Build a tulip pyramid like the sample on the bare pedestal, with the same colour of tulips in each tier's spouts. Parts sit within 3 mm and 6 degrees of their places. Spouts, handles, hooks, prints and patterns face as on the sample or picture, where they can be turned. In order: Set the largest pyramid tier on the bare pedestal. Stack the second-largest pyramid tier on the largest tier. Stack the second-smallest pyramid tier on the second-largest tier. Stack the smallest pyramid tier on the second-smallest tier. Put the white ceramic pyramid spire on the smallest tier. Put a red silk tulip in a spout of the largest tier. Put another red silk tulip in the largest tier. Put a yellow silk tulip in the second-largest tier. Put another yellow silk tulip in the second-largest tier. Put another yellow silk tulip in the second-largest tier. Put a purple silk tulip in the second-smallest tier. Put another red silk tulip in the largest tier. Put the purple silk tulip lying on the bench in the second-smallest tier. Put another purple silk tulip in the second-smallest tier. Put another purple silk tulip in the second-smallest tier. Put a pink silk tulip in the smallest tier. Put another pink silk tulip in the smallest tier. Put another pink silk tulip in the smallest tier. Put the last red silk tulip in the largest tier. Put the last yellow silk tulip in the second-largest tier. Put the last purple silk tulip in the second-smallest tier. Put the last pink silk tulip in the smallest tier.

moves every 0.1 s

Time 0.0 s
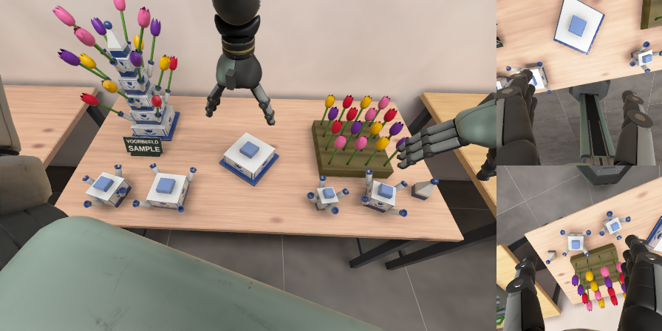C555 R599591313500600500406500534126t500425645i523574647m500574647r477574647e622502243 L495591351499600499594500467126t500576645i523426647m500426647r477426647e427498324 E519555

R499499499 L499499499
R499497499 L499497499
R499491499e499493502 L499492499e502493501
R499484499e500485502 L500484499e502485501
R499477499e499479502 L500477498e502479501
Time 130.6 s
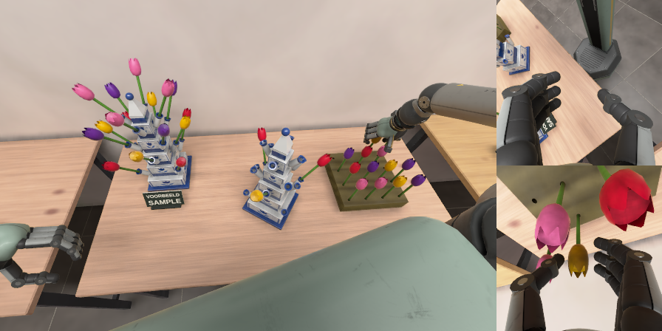C555 R629663394512592539404500528044t500468645i523530647m500530647r477530647e625555303 L396630274562577485440534428055t500537645i523464647m500464647r477464647e354549215 E481555

hold
R500499499t500503500i500498500m500498500r500498500
R501500499t500506500i500495500m500494500r500494500
R502500499t500509500i500491500m500491500r500491500
Rt500511500i500490500m500489500r500489500
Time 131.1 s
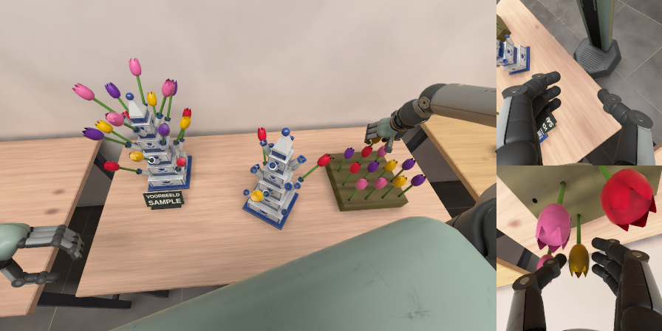C555 R630663395511592539404500528037t500471645i523527647m500526647r477526647e625555303 L396630274562577485440534428055t500537645i523464647m500464647r477464647e354549215 E481555

Rt500503499i500496500m500499500r500496500
Rt500504498i500500499m500498499r500500499
R500497499t500505498i500501499m500497498r500501499
R500490499t500504498
R499480499t500505499i500498500m500494499r500498500
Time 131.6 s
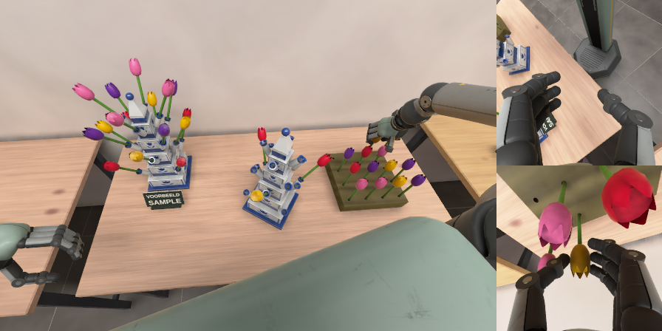C555 R630661395511592539404500528029t500477645i523521646m500524647r477521646e625555303 L396630274562577484440534428055t500537645i523464647m500464647r477464647e354549215 E481555

R499471499
R496464499500499500500
R480464497499497499500
R464469496497495498500m500493498
R453477495496493497500
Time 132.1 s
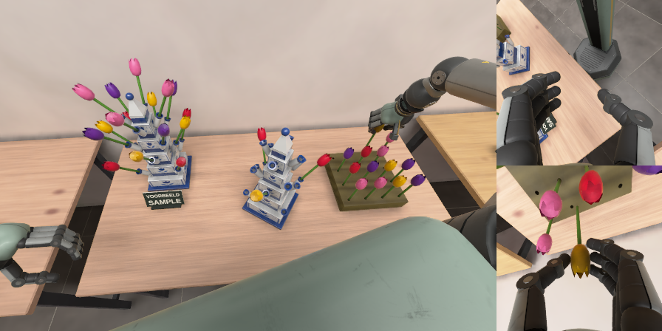C555 R621645394511592538403502523028t500478645i523519646m500523647r477519646e628551299 L396630275562577485440534428055t500537645i523464647m500464647r477464647e354549215 E481555

R448485495495492497500
R446489494495491497500e486491521 Le500500501
R446490494496491497500
R447490494496492497500
R446491493495492497500
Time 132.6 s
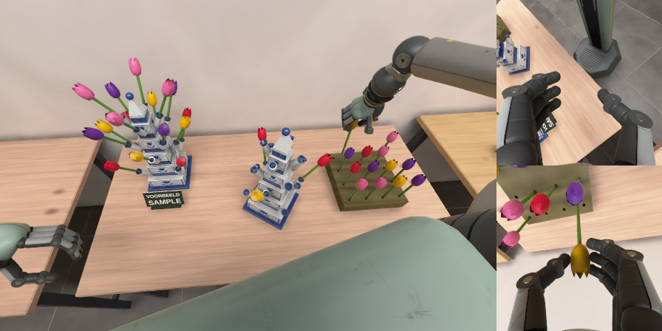C555 R593638391511594532401509507027t500478645i523519646m500523647r477519646e622547308 L396630274562577484440534428055t500537645i523464647m500464647r477464647e354549215 E481555

R447491494495492497500
R447492494496491497500
R447492494496491497500e468491529
R447491493495492497500e464488529
R447490493495492497500e461489528
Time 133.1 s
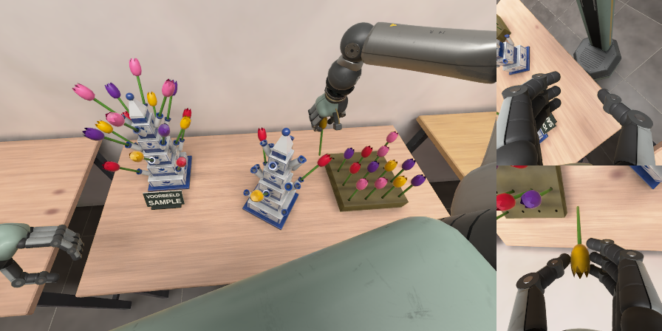C555 R564634389512596526402515490027t500478645i523519646m500523647r477519646e606543323 L396630274562577484440534428055t500537645i523464647m500464647r477464647e354549215 E481555

R446491493495491497500e458487526
R447490493496491497500e453481524
R447489493496492497500e449477521
R448489492495492497500e449480517
R448489492495491497500e445481514
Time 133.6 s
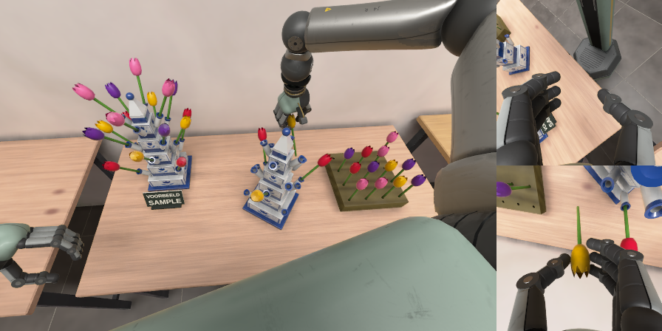C555 R537630386514597520405519475027t500478645i523519646m500523647r477519646e582533335 L396630274562577484440534428055t500537645i523464647m500464647r477464647e354549215 E481555

R449488491495491497500e446483510
R449487491496491497500e444481505
R449485490496491497500e444482501
R450484488496491497500e446489499
R453481485495491498500e448486494
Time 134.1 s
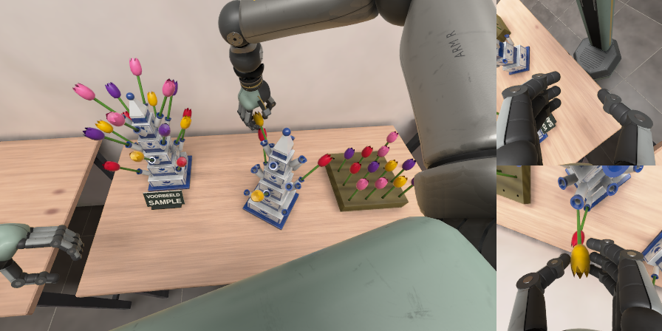C555 R509623381518597515412522458027t500478645i523519646m500523647r477519646e553523338 L396630274562577484440534428055t500537645i523464647m500464647r477464647e355549215 E481555

R456478482495491497500e450482489
R462474480496492497500e455479485
R470476478496493498500e464481485
R482486480497494498500
R492497484498496499500
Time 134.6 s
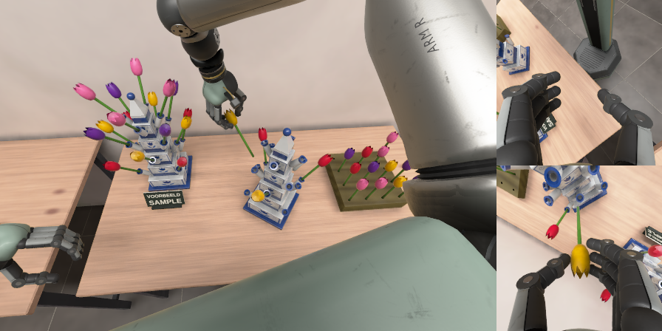C555 R488611372521597510421523443027t500478645i523519646m500523647r477519646e534513331 L397631274562577485440534428055t500537645i523464647m500464647r477464647e355549215 E481555

R499501491
hold
R502500500500500500500
hold
R502500498
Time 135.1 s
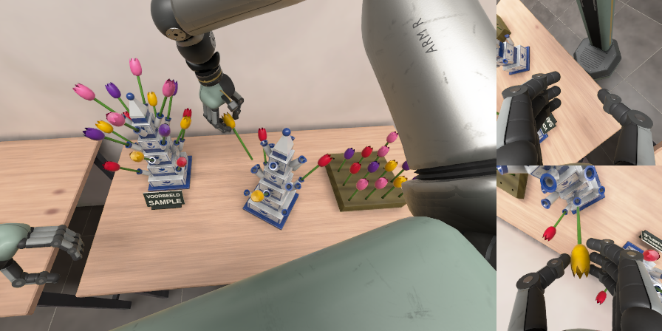C555 R486612369521597509423523441027t500478645i523519646m500523647r477519646e533513331 L397631274562577485440534428055t500537645i523464647m500464647r477464647e355549215 E481555

R506506496
R511512495501500501500
R513516494
R513517494
R511517494500500501500
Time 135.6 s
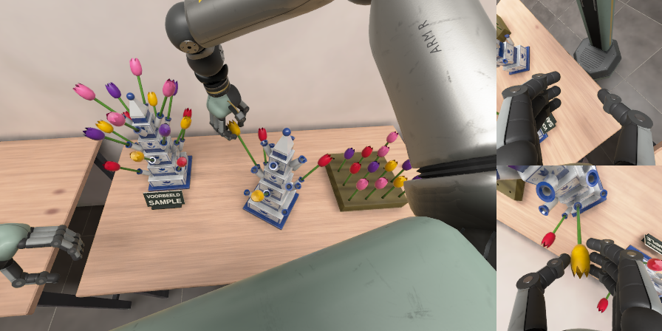C555 R490617367521597510422523441027t500478645i523519646m500523647r477519646e538516333 L397631274562577485440534428055t500537645i523464647m500464647r477464647e355549215 E481555

R509516494
R509515494
R509514494
R508511496
R507509496
